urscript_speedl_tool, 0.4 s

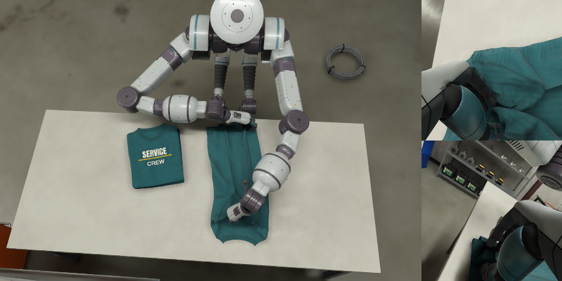R 135 1807 909, 26 96 -4, 95 -27 -13, 33, tips 22 31 153, 30 84 154, 6 84 155. L 99 1792 431, 35 93 14, 86 -38 35, 33, tips 21 -31 153, 30 -85 154, 6 -85 155. Base. Camera 2638, -3 91 42, 100 3 0

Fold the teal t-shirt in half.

speedl(in_tool([-0.011, 0.017, -0.104, 0.02, -0.02, 0.04]), a=5) # right
rq_move(159) # right
set_thumb([0.000, -0.015, 0.000]) # right
set_index([0.000, 0.015, 0.000]) # right
set_middle([0.000, 0.015, 0.001]) # right
speedl(in_tool([-0.001, 0.037, -0.089, -0.01, 0.01, -0.02]), a=5) # left
rq_move(159) # left
set_thumb([0.000, 0.015, 0.000]) # left
set_index([0.000, -0.014, -0.002]) # left
set_middle([0.000, -0.014, 0.001]) # left
set_base([0.000, 0.000, 0.000])
